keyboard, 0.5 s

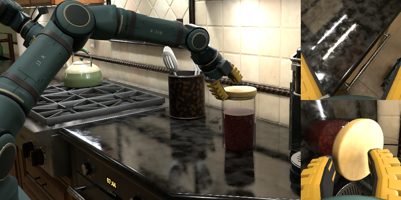R 216 248 1244, 54 77 33, 66 -64 40, 45. L -303 133 1382, 75 64 -18, -40 23 -89, 87. Camera 439, -1 22 98, 100 5 0

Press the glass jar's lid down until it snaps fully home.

R> a3 r17 s2 k1 j1 x40
